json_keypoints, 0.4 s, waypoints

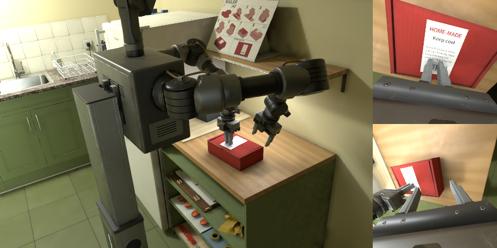R 533 -96 163, 6 43 -90, 9 -90 -42, 70. L 491 78 84, 0 0 -100, 7 -100 0, 13. Base. Camera -344 -984 843, 45 78 -43, 84 -53 -8
{"right": {"points": [525.4, -147.1, 270.8, 528.4, -55.4, 181.4, 536.6, -136.4, 143.7]}, "left": {"points": [490.6, 77.7, 203.7, 492.2, 61.3, 83.7, 490.0, 94.2, 83.7]}, "base": [0.0, 0.0, 0.000]}

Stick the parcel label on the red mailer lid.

{"right": {"points": [527.1, -147.1, 270.3, 530.1, -55.4, 180.9, 538.2, -136.4, 143.1]}, "left": {"points": [486.3, 76.0, 211.4, 488.2, 43.9, 91.5, 483.4, 107.6, 91.3]}, "base": [0.1, 0.0, 0.000]}
